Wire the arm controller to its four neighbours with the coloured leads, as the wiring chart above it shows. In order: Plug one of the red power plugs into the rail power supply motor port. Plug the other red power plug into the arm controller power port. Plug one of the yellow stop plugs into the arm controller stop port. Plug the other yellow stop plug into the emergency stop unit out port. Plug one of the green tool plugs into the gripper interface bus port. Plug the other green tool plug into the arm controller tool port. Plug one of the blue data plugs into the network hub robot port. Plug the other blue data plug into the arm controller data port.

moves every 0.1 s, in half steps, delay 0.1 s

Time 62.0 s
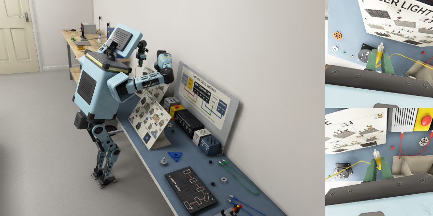C531 R521715722500600500562500422014e532674649 L477715779500600500562500422014e404672809

B498459486
B498460487
L500500500 B498460487
B498460487
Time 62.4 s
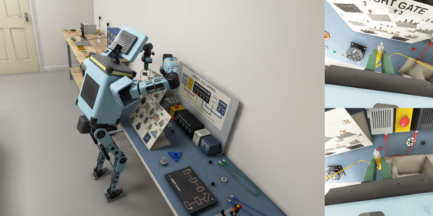C531 R533715703500600500559500419014e541674630 L491715761500600500559500419014e420672794

B498459486
B498460487
B498461487
B498462487
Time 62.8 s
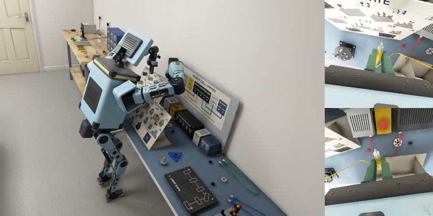C531 R544715684500600500556500417014e549674610 L504715744500600500556500417014e434672780

B498463488
B499464488
B499465488
B498467489
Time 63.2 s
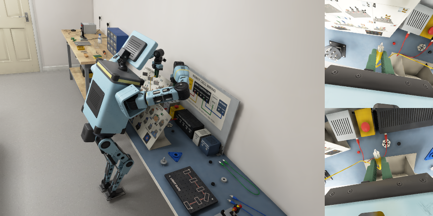C531 R553715666500600500553500415014e556674592 L516715727500600500552500415014e448672765

B498468490
B499469490
B499471490
B499474491
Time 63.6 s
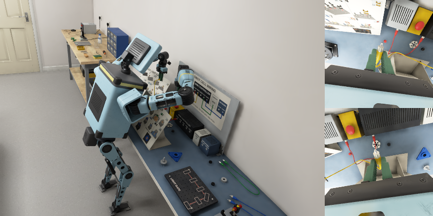C531 R561715650500600500550500413014e562674576 L525715713500600500550500413014e459672753

B499475492
B499477492
B499479493
B499481494
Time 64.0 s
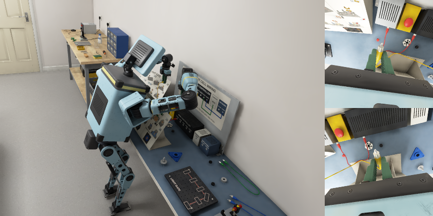C531 R566715638500600500548500412014e565674563 L532715701500600500548500412014e467672743

B499483495
B499486495
B500489496
B500491497
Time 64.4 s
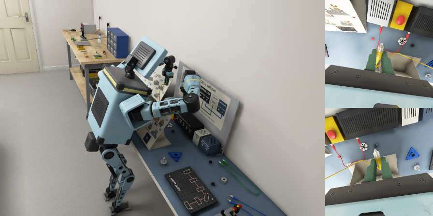C531 R570715630500600500547500411014e568674555 L536715694500600500546500411014e472672736

B500493498
B500495498
hold
hold
